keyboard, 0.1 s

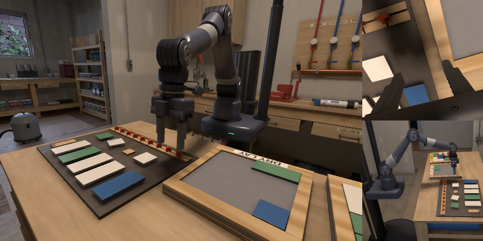R -26 187 451, -4 100 -5, 76 -1 -64, 61. Base. Camera 290, 0 27 96, 100 -2 0

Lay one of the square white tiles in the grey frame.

> a19 f6 w16 i1
